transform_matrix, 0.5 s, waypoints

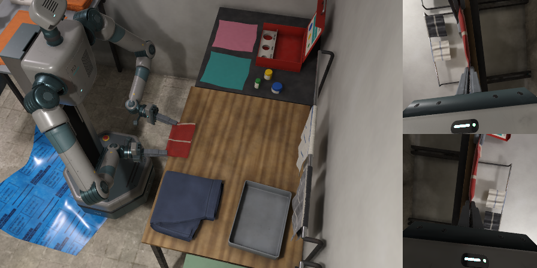R 501 -117 807, 97 22 -5, 6 0 100, 4. L 500 71 807, 98 -20 -5, -6 0 -100, 4. Base. Camera 931 -981 2436, -14 52 -84, 97 23 -2
right matrix: -0.215 0.057 0.975 0.501 0.976 -0.004 0.216 -0.117 0.016 0.998 -0.055 0.807; gripper: 0.004
left matrix: -0.199 -0.056 0.978 0.500 -0.980 -0.001 -0.200 0.071 0.012 -0.998 -0.055 0.807; gripper: 0.004
base: 0.000 0.000 0.000

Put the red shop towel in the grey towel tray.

right matrix: -0.171 0.598 0.783 0.554 0.977 0.003 0.212 -0.117 0.124 0.802 -0.585 0.889; gripper: 0.000
left matrix: -0.156 -0.598 0.786 0.553 -0.979 -0.009 -0.202 0.071 0.128 -0.802 -0.584 0.889; gripper: 0.000
